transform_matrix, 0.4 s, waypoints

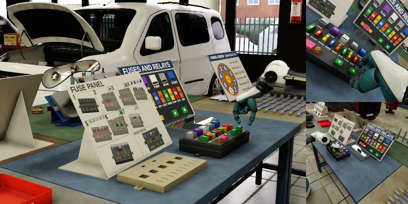R 475 -579 89, 1 -1 -100, 98 -20 1, 15, tips 15 26 125, 15 68 125, 7 44 69, -10 41 62, -21 40 57. Base. Camera 209 970 457, 37 -91 -19, -92 -38 1
matrix: 0.198 0.980 0.006 0.475 0.980 -0.198 -0.008 -0.579 -0.007 0.007 -1.000 0.089; gripper: 0.015; thumb: 0.015 0.026 0.125; index: 0.015 0.068 0.125; middle: 0.007 0.044 0.069; ring: -0.010 0.041 0.062; little: -0.021 0.040 0.057
base: 0.000 0.000 0.000

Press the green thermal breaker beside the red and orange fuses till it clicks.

matrix: 0.198 0.980 0.006 0.471 0.980 -0.198 0.001 -0.578 0.003 0.006 -1.000 0.070; index: 0.015 0.067 0.125; middle: 0.007 0.044 0.072; ring: -0.010 0.041 0.064; little: -0.021 0.040 0.059
